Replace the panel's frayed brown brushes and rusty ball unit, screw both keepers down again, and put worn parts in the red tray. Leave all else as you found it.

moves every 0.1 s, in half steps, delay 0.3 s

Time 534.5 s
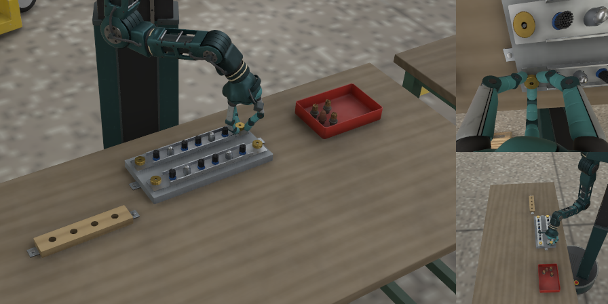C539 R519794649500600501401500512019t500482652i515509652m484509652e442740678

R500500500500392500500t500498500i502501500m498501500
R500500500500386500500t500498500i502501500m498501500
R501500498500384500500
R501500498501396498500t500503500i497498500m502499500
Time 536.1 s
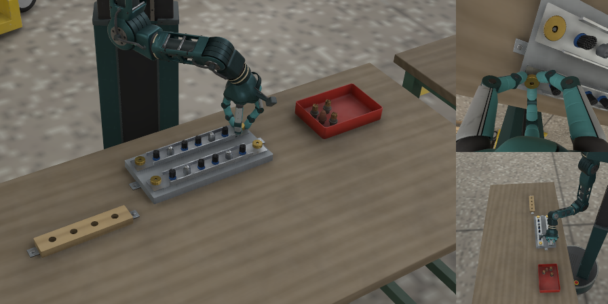C539 R519794649499600500406499465019t500482652i515509652m484509651e447741676

R500500500500474500500t500498500m499501500
R500500500500426500500t500498500i501501500m498501500
R500500500500398500500t500498500i502501500m498501500
R500500500501388498500t500498500
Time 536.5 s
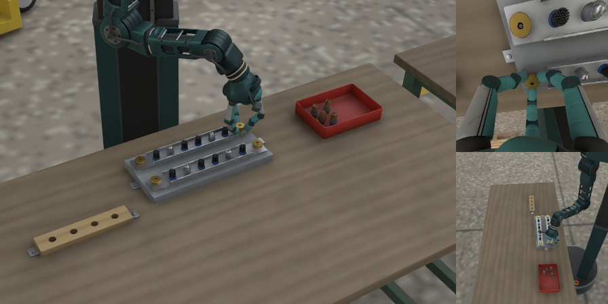C539 R519794649500600500401500512022t500481652i516509652m483510652e441740678

R501500498501386498500
R501500498500386500500m499501501
R503500500500414500500t500504500i496498500m503498500
R501500498500458500500
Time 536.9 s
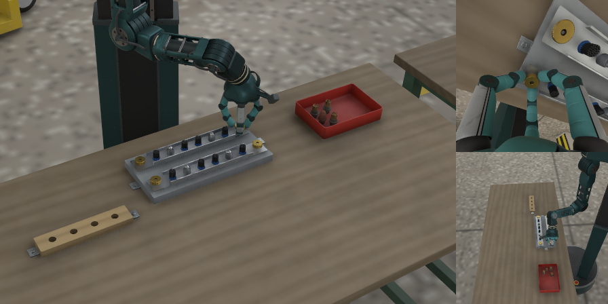C539 R519794649500600500418500443026t500478652i518510652m481511652e448741675

R498500499t500504500m504498500
Ri501500500m499500500
R497500500502528501500t500504498i494496497m505497497
R500500500502574501500t500509496i488493493m511494494
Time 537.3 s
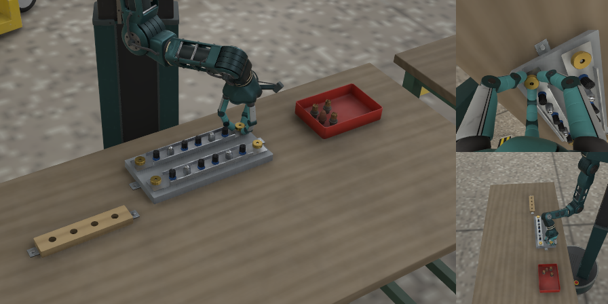C539 R519794649500600500455500411022t500481652i516509653m482510652e456740670

R498500499500606500500i487492493m512493494
R497500500500616500500t500510496i486492493m513493494
R499498502498612499500t500511495i485491492m514492493
R499498502498606499500
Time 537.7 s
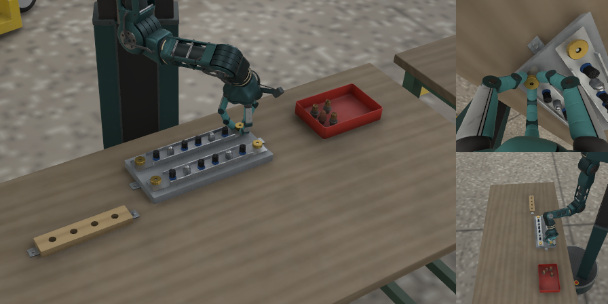C539 R519794649499600501428500431019t500482652i515509652m484510651e453741672

R499498502498588499500t500507497i490494495m509495496
R500498503498548499500t500501499i498499499m501499499
R500500503500500500500t500499500i501500500m499500500
R499500502500448500500t500498500i501501500m499501500
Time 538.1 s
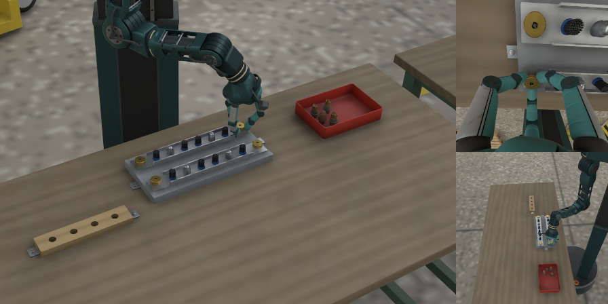C539 R519794648500600500400500501019t500483652i515509652m484509651e443740678

R500500500500410500500t500498500i501501500m498501500
R502500501500392500500t500498500i502501500m498501500
R503500500500386500500i502501500
R501500498501384498500i502501500
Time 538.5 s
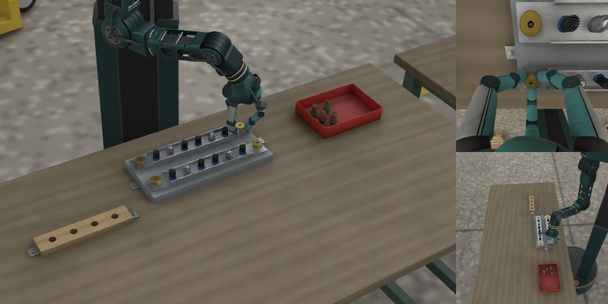C539 R519794649500600500401500489023t500480652i517510652m483510652e443740678

R501500498501396498500t500503500m502499501
R501500498500436500500t500505500m503498501
R501500498500474500500
Rt500501500m501500500
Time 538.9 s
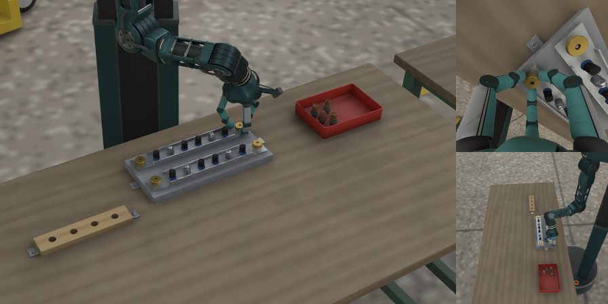C539 R519794649500600500439500420026t500478652i518511652m481511652e452741673

Rt500504497i493496497m507496496
Rt500509495i487493494m513492493
Rt500508496i489494495m511494494
Rt500507497i493496497m509495495
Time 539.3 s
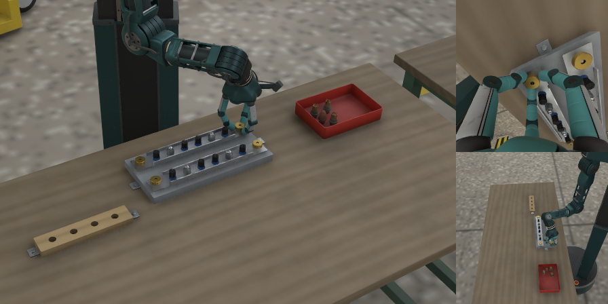C539 R519794649501600500456500410024t500481653i519511652m483510653e456740670

R501498498500512500500t500508497i492495496m511494494
R501498498499552502500t500509496i490494495m513493493
R500500497499592502500t500510495i489494494m513492493
R498500499500610500500t500511495i488493494m514492492
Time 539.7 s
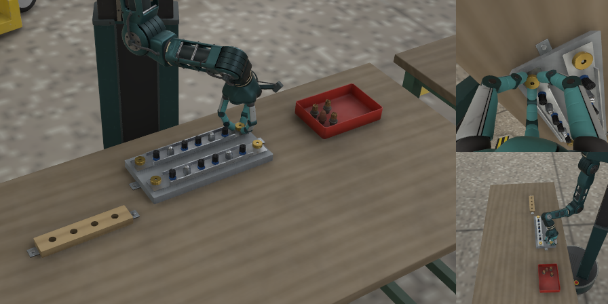C539 R519794649500600500456500410020t500482651i516509651m484509652e456740670

R498498499498614499500m515491492
R498498499498610499500m514491492
R498500499498600499500t500509496i489494495m512493494
R498498499498568499500t500504499i495497498m505497498
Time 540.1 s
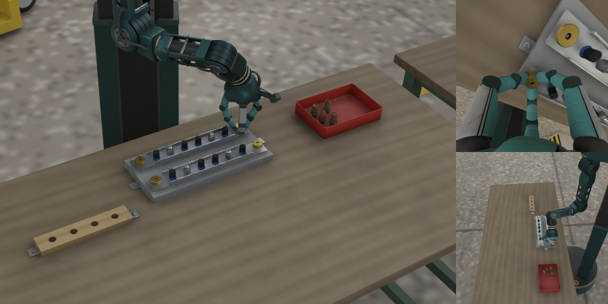C539 R519794649499600500416500446019t500483651i516509651m484509651e449741675

R498498499t500499500i501500500m499500500
R498500499500474500500t500499500
R498500499500426500500t500498499i502501499m499501499
R500500500500398500500t500498499m499501499
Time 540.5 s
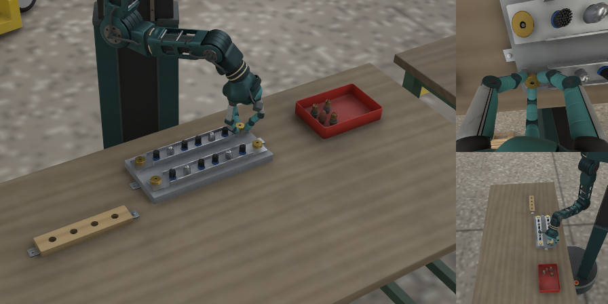C539 R519794649500600500401500513020t500482652i516509651m484509652e442740678

R500500500500390500500i502501500
R501500498500386500500
R501500498500384500500t500498501i503502502m498501501
R503500500503414500500t500502501i499499501m502499501
